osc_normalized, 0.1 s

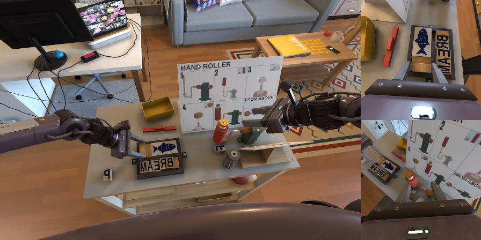R 421 -290 215, 51 44 -74, 64 -77 -1, 54. L 439 103 50, 0 -60 -80, -100 0 0, 57. Base. Head -8 56. Camera 125 -11 693, 55 -8 -83, -14 -99 0

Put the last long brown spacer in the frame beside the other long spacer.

[0.000, 0.000, 0.000, 0.000, 0.000, 0.000, 0.01, 0.002, -0.007, -0.004, 0.000, 0.000, 0.000, 0.15, 0.000, 0.000, 0.000, 0.000, 0.000]
